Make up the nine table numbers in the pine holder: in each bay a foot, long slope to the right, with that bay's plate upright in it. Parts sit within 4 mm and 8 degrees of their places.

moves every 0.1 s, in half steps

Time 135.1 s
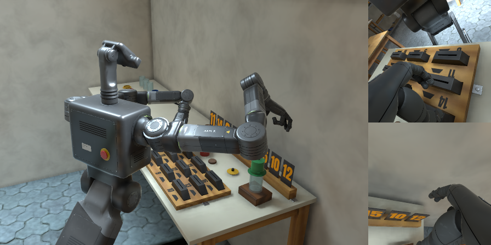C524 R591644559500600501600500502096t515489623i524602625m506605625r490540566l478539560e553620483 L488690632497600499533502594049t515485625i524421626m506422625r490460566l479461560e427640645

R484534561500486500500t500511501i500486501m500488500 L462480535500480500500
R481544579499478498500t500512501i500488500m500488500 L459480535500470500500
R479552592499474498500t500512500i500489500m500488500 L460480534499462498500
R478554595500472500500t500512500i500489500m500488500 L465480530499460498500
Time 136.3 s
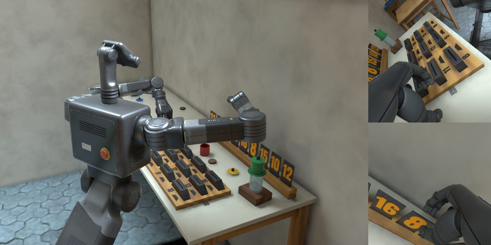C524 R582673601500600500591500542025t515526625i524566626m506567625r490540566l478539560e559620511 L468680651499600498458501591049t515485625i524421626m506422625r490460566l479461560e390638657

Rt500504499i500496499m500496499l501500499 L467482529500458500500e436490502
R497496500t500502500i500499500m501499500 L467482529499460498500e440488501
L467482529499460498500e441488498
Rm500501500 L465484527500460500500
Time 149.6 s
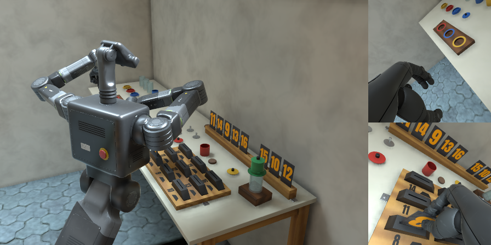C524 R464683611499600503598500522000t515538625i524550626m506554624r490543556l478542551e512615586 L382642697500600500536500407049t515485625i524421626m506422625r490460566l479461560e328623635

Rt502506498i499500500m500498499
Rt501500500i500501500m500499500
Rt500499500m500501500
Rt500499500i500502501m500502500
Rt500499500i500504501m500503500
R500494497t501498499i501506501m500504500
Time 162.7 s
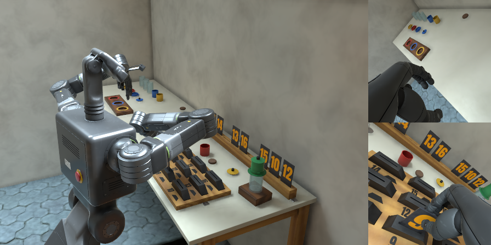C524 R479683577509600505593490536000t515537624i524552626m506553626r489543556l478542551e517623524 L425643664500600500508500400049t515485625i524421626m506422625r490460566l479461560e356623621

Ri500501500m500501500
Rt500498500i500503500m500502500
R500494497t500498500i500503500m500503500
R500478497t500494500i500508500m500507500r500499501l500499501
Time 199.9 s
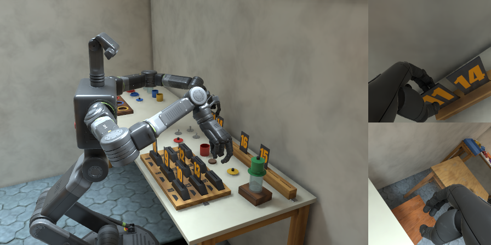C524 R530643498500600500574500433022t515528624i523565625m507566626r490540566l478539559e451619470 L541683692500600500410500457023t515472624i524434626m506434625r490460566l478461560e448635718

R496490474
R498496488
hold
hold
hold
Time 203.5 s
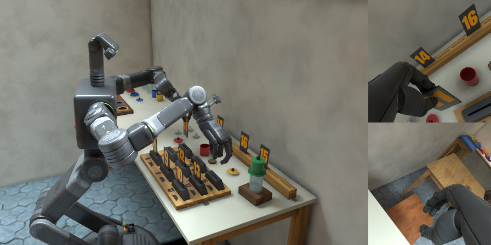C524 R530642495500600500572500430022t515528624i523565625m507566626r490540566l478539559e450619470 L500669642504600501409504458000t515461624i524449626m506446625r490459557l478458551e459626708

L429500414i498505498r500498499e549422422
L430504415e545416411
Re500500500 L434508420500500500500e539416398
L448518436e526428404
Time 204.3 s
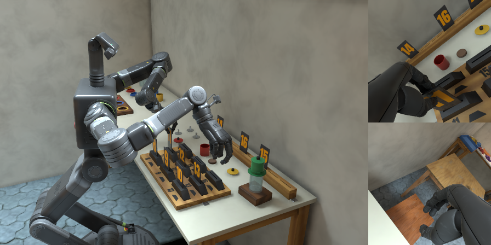C524 R530642495500600500572500430022t515528624i523565625m507566626r490540566l478539559e450618470 L482675620505600502409505459000t515461624i524448626m506447625r490457556l478458551e471603682

hold
hold
hold
hold
L503500503
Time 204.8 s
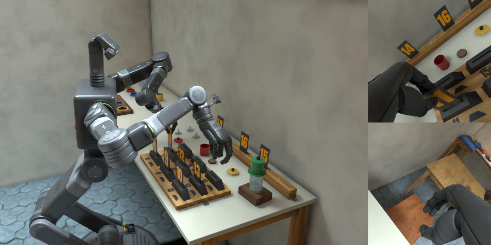C524 R530642495500600500572500430022t515528624i523565625m507566626r490540566l478539559e450619470 L482674620505600502409506459000t515461624i524448626m506447625r490457556l478458551e471603681

hold
hold
hold
L501504502500490500500
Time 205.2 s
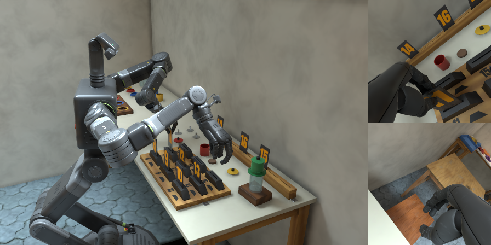C524 R530642495500600500572500430022t515528624i523565625m507566626r490540566l478539559e450619470 L482675620505600502409506459000t515461624i524448626m506447625r490457556l478458551e471603682

L503508503500484497500
L503508503500486497500
L503502503500494497500
hold
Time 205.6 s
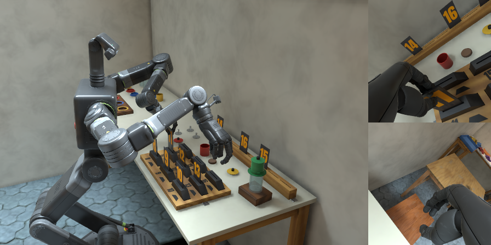C524 R530642495500600500572500430022t515528624i523565625m507566626r490540566l478539559e450619470 L482676620506600503413507451000t515461624i524448626m506447625r490457556l478458551e472605679

hold
L500502500
L500506500
L500512500
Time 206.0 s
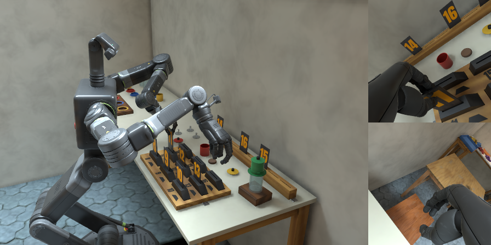C524 R530642495500600500572500430022t515528624i523565625m507566626r490540566l478539559e450619470 L482677620507600503413507451000t515461624i524448626m506447625r490457556l478458551e472605679

L500516500
L501520502
L501520502
L501520502
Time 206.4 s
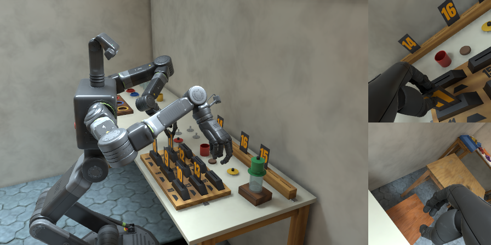C524 R530642495500600500572500430022t515528624i523565625m507566626r490540566l478539559e450619470 L482681620507600503413507451000t515461624i524448626m506447625r490457556l478458551e473608678

L501518502
L501510502
hold
L500500500
hold
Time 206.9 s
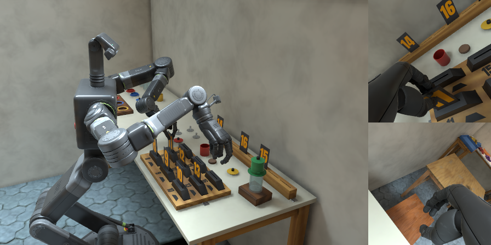C524 R530642495500600500572500430022t515528624i523565625m507566626r490540566l478539559e450619470 L482683620507600503413507451000t515461624i524449626m506447625r490457556l478458551e474609678

hold
Lt501495499i499503499m500502499
Lt501500500i500500501m500501500
Lt500501500i500499500m500499500
Lt500502500i500498500m500498500
Lt500502500i500496501m500497500
L501496502t500503500i500497500m500497500
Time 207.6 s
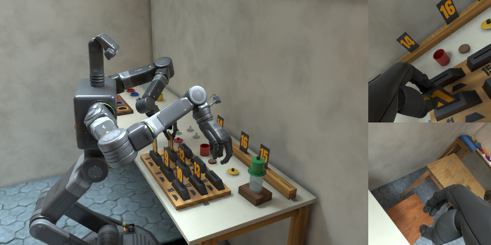C524 R530642495500600500572500430022t515528624i523565625m507566626r490540566l478539559e450619470 L482683620507600503413507451005t515464625i524445627m506444625r490457556l478458551e474609678

L501480502t500508500i500487501m500492500r500502504l500501501
L503462503i500487500m500491500r500501503l501502505e489472509
L511444509i500492499r500502507l500501504e480456520
L521436519l500501503e469442532
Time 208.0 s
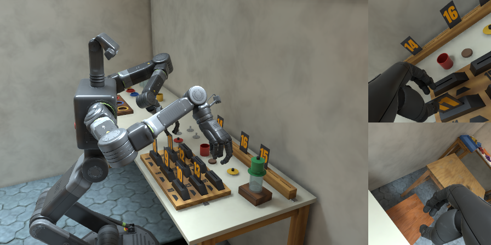C524 R530642495500600500572500430022t515528624i523565625m507566626r490540566l478539559e450619470 L483675621507600503413507451022t515471625i524434626m506435625r490459561l478460555e472605680

L548448538498502501500r500500504l500500502e456442550
L575468560r500500502
L588486572500504503500r500500502l501500502
L592494574500504503500
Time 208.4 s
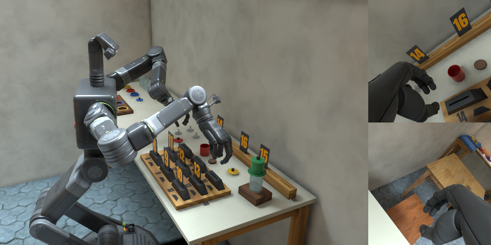C524 R530642495500600500572500430022t515528624i523565625m507566626r490540566l478539559e450618470 L498669633505600502412506453022t515472625i524435625m506435625r490459565l479460557e463598693

L591498572500502503500r500500502l500500502
L591500572498502501500
L591500572498502501500r500501501
L591498572498504501500
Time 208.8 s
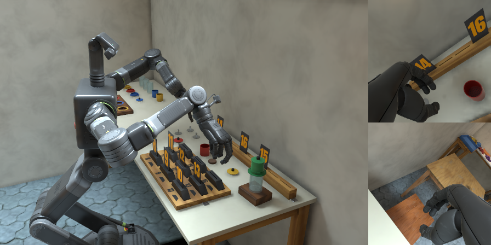C524 R530642495500600500572500430022t515528624i523565625m507566626r490540566l478539559e450618470 L516669647503600501411503454022t515472625i524435625m506435625r490460566l478460559e458603704

L591498570500504503500l501501501
L592500571
L591500570498502501500e500512506
L589502571498502501500
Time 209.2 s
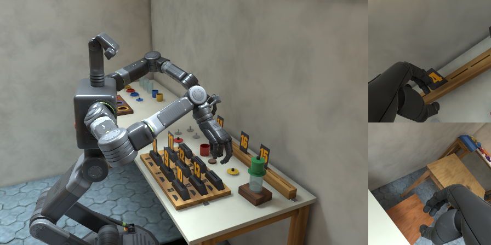C524 R530642495500600500572500430022t515528624i523565625m507566626r490540566l478539559e450618470 L532669660501600501410501456022t515472625i524435625m506435625r490460566l479461560e456607707

L591504570498504501500
L584516565
L562538545500502500500
L535558523
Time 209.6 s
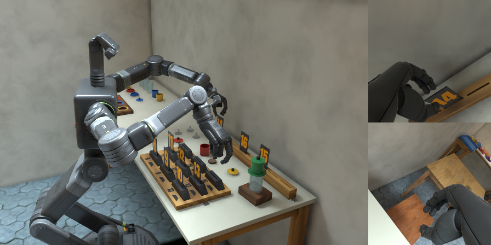C524 R530642495500600500572500430022t515528624i523565625m507566626r490540566l478539559e450618470 L549675674500600500409500458022t515472625i524435625m506435625r490460566l479461560e459613706

L512562505e512524492
L503548500e506520498
L499526496e502508499
Le500504500
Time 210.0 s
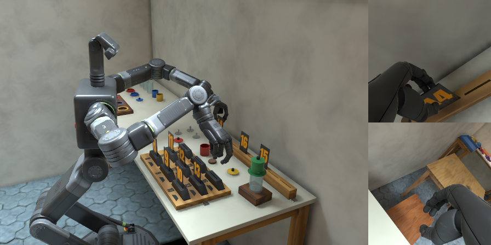C524 R530642495500600500572500430022t515528624i523565625m507566626r490540566l478539559e450618470 L550683674500600500409500458022t515472625i524435625m506435625r490460566l479461560e461617705

hold
hold
hold
L500498500
hold
hold
L499498498
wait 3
Lt500494500i500505500m500505500
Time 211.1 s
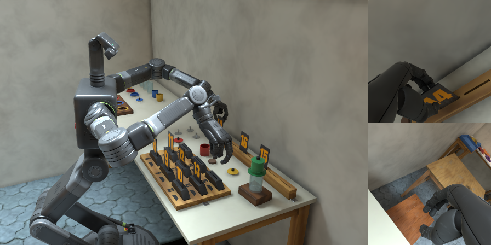C524 R530642495500600500572500430022t515528624i523565625m507566626r490540566l478539559e450618470 L549683674500600500409500458022t515472625i524435625m506435625r490460566l479461560e461617705

hold
Li500505500m500505500
Lt500495500i500505500m500505500
Lt500495500i500505500m500505500
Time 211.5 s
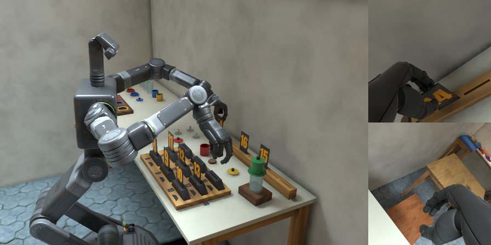C524 R530642495500600500572500430022t515528624i523565625m507566626r490540566l478539559e450618470 L549683674500600500409500458010t515466625i524441625m506440625r490460566l479461560e461617705

Lt500495500i500505500m500505500
Lt500495500i500506500m500505500
Lt500495500i500505500m500505500
L500488500t500498499i499501499m500501499
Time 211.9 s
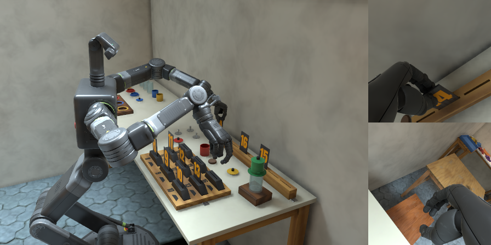C524 R530642495500600500572500430022t515528624i523565625m507566626r490540566l478539559e450618470 L549683674500600500409500458000t515462625i524446626m506446626r490460566l479461560e461617705

L500472500t501493497i499502498m500501498r500499498l500499499
L493452495t501490496i499503498m500503498r500500497l500500497
L480436483t501491497l501500497
L460438463i499504499r500500497l501500497
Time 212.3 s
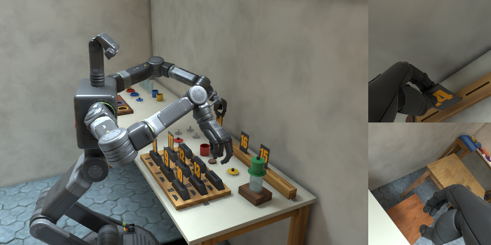C524 R530642495500600500572500430022t515528624i523565625m507566626r490540566l478539559e450618470 L548675673500600500409500458000t515460624i524446625m506445625r490460564l479461557e460613706

L435456440502500499500m500504498r500500497l501499497e485464505
L417478424r500500497e487468503
L411490418502500499500r500500497l500500498e490472501
L411496418500500497500r500500497l500500498
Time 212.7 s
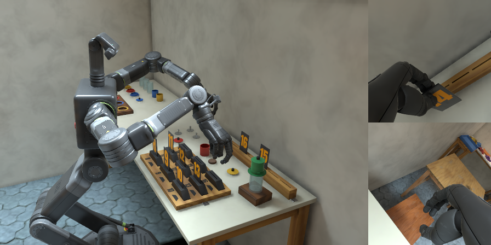C524 R530642495500600500572500430022t515528624i523565625m507566626r490540566l478539559e450618470 L533669659502600501409502458000t515460624i524446625m507446625r490460560l479460554e457607706

L410500416
L410500416502502499500
L410500416r500499498l500499498e520480465
L413504419502500499500e525478455
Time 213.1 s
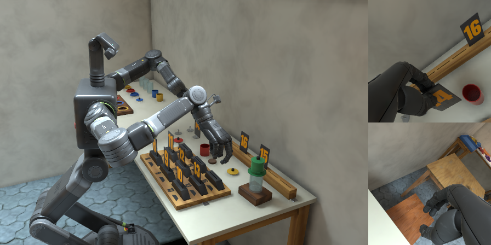C524 R530642495500600500572500430022t515528624i523565625m507566626r490540566l478539559e450618470 L515669642504600502409504459000t515460624i524446625m507446625r490460558l479460552e459604702

L415508422e530482446
L430518436r499499499l500499499
L458528460
L482528482
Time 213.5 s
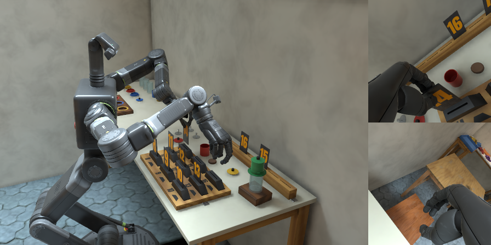C524 R530642495500600500572500430022t515528624i523565625m507566626r490540566l478539559e450618470 L501672630505600502409505458000t515460624i524446625m507446625r490459556l478458551e465602693

L496516495500500500500r500498499
hold
hold
hold
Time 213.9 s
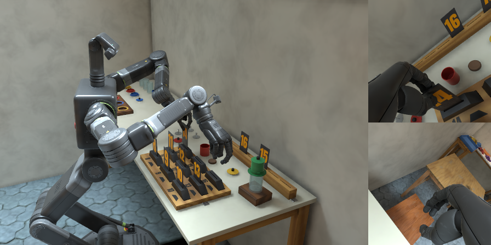C524 R530642495500600500572500430022t515528624i523565625m507566626r490540566l478539559e450618470 L500675629505600502409506458000t515460624i524446625m507446625r490457556l478458551e466603692

L500504500
L501508502500500497500
L501516502
L501520502
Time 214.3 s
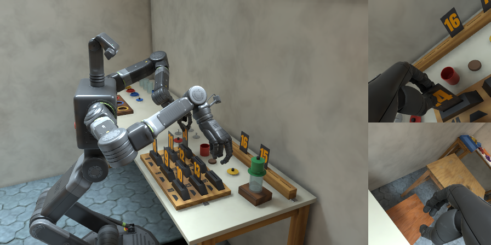C524 R530642495500600500572500430022t515528624i523565625m507566626r490540566l478539559e450618470 L500676629506600502409506458000t515460624i524446625m507446625r490457556l478458551e466605692

L500522500
L500520500
L500520500
L501520502
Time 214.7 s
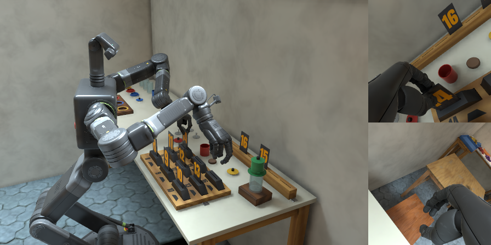C524 R530642495500600500572500430022t515528624i523565625m507566626r490540566l478539559e450618470 L500680629506600502409507458000t515460624i524446625m507446625r490457556l478458551e468608691

L501514502
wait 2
Lt501494498i499503499m499503499
Lt500498500i500501500m500501500
Lt500501500i500499500m500499500
Lt500501500i500499500
Lt500502500i500498500m500498500
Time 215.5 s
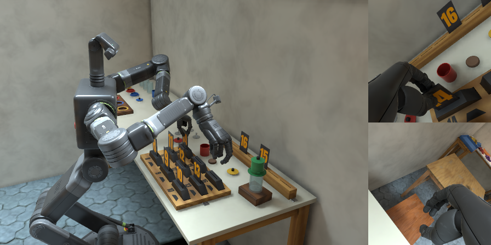C524 R530642495500600500572500430022t515528624i523565625m507566626r490540566l478539559e450618470 L500683629506600502409507458002t515462624i524445626m507445625r490457556l478458551e468609691

L500496500t500502500i500497500m500497500
L500486500t500506500i500494500m500494500r500501501l500501501
L501472502t500509500i500491500m500491500r500501502e493480501
L501452502r500502506l500501504e487468506
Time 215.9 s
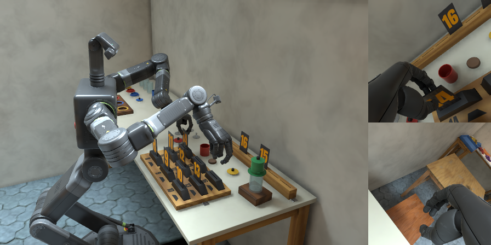C524 R530642495500600500572500430022t515528624i523565625m507566626r490540566l478539559e450618470 L500679629506600502409507458016t515468624i524437626m507437625r490458557l478459551e467607691

L501440502r500501505l500501504e482460507
L500446500l501501506
L503458500r500502503
L503478500r500501503l501501504
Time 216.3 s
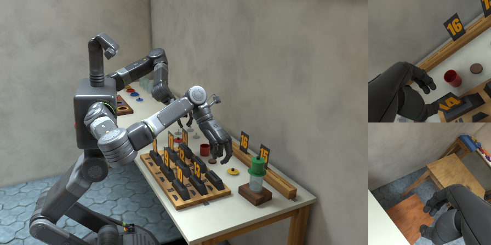C524 R530642495500600500572500430022t515528624i523565625m507566626r490540566l478539559e450618470 L500669629506600502409507458022t515471624i524435626m507435625r490460563l479461558e465601692

L501492502r500501503l500500502
hold
Lr500500502l500500501
Lr500499501
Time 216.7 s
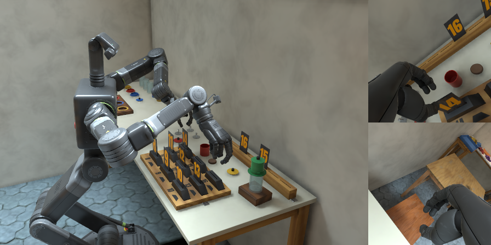C524 R530642495500600500572500430022t515528624i523565625m507566626r490540566l478539559e450618470 L500669629506600502409507458022t515471624i524435626m507435625r490461565l479461560e464600693

Lr500499501
hold
hold
B501496495
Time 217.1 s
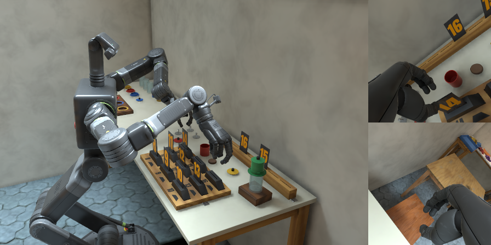C524 R530642495500600500572500430022t515528624i523565625m507566626r490540566l478539559e450618470 L500669629506600502409507458022t515471624i524435626m507435625r490460566l479461560e464600693

B504486482
B508472464
B511460448
B513454440
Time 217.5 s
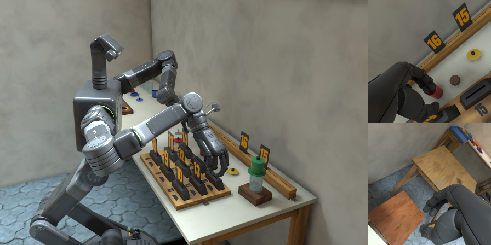C524 R523642468500600500563500422022t515528624i523565625m507566626r490540566l478539559e442618455 L509669605506600501405507469022t515471624i524435626m507435625r490460566l479461560e478600676

B513453439
B511457444
B508468457
B505482474
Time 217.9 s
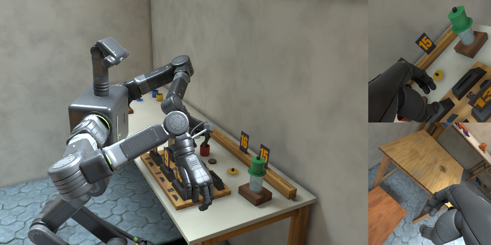C524 R509643434500600501551501414022t515528624i523565625m507566626r490540566l478539559e426618433 L516669571506600501402507484022t515471624i524435626m507435625r490460566l479461560e497600646

hold
hold
hold
hold
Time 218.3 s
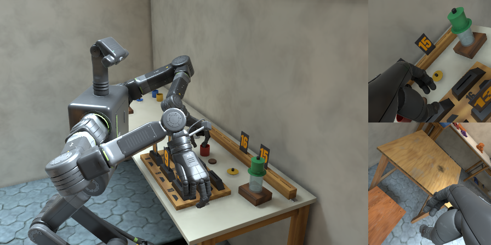C524 R508641436500600500551499414022t515528624i523565625m507566626r490540566l478539559e425618432 L516669573507600500401507484022t515471624i524435626m507435625r490460566l479461560e498600644

hold
hold
hold
hold
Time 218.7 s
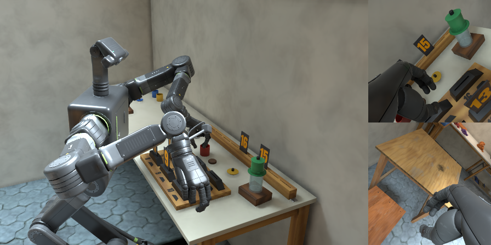C524 R508643434500600500550500414022t515528624i523565625m507566626r490540566l478539559e424618432 L516669571507600501401507484022t515471624i524435626m507435625r490460566l479461560e498600643

hold
hold
hold
L515498503
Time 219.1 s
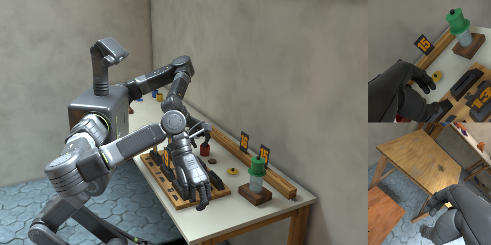C524 R508642435500600500550500414022t515528624i523565625m507566626r490540566l478539559e424618432 L516669572507600501401507485022t515471624i524435626m507435625r490460566l479461560e498600643

L538498507500498500500
L569498512498494501500
L591498517500490503500
L608498518500488503500e504514502
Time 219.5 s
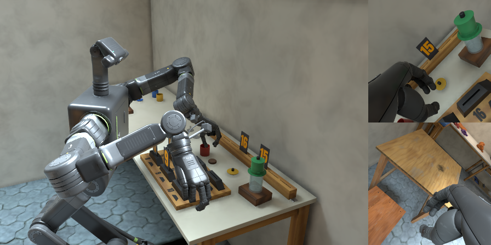C524 R508642435500600500550500414022t515528624i523565625m507566626r490540566l478539559e424618432 L531669574505600501402505480022t515471624i524435626m507435625r490460566l479461560e499603646

L612498517500488503500e505508493
L615496518498488501500
L613498519498486501500
L613498519498486501500
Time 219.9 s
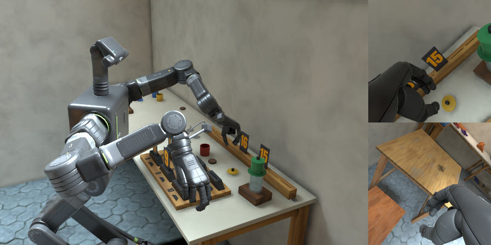C524 R508642434500600500550500414022t515528624i523565625m507566626r490540566l478539559e424618432 L554669577502600501404503471022t515471624i524435626m507435625r490460566l479461560e500606644

L615498518498488501500e514520461
L612496517498488501500e517518449
L612498517500488500500e516526439
L605500515500488500500e515534432
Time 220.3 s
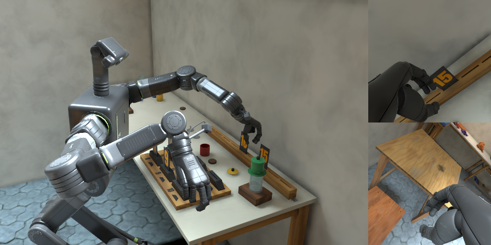C524 R508642434500600500550500414022t515528624i523565625m507566626r490540566l478539559e424618432 L577669581500600501407501463022t515471624i524435626m507435625r490460566l479461560e503611634

L598504513497488500500e513538423
L573512511
L546518508499496498500
L520512504
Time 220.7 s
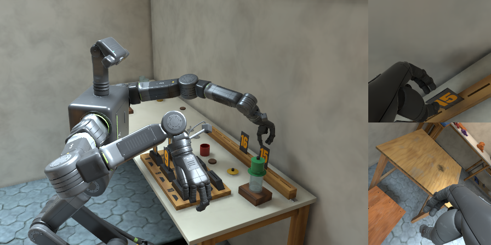C524 R508642434500600500550500414022t515528624i523565625m507566626r490540566l478539559e424618432 L591672583499600500409499458022t515471624i524435626m507435625r490460566l479461560e505618622

hold
L498498501
hold
hold
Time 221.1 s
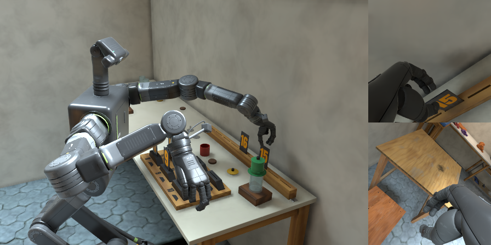C524 R508642435500600500550500414022t515528624i523565625m507566626r490540566l478539559e424618432 L591673583500600500409500458022t515471624i524435626m507435625r490460566l479461560e505619621

hold
hold
L497496503
hold
L497496503
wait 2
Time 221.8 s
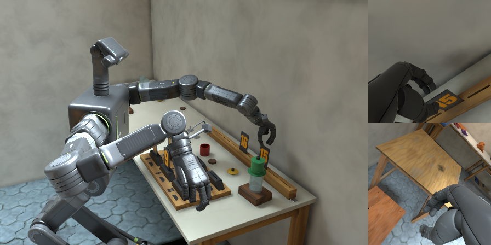C524 R508642435500600500550500414022t515528624i523565625m507566626r490540566l478539559e424618432 L591672583500600500409500458022t515471624i524435626m507435625r490460566l479461560e505618621

L497502505
L497508505
L497524505
L498536504
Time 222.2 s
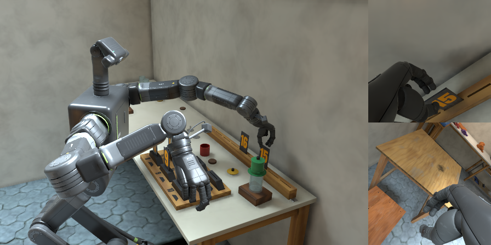C524 R508642435500600500550500414022t515528624i523565625m507566626r490540566l478539559e424618432 L591676583500600500409500458022t515471624i524435626m507435625r490460566l479461560e505619622

L498544504
L498542501
L498528501
hold
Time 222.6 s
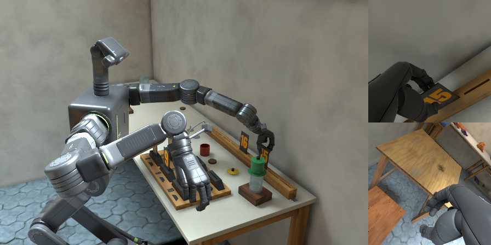C524 R508642435500600500550500414022t515528624i523565625m507566626r490540566l478539559e424618432 L591683583500600500409500458022t515471624i524435626m507435625r490460566l479461560e506624622

hold
hold
Lt500495500i500506500m500505500
hold
Lt500495500i500506500m500505500
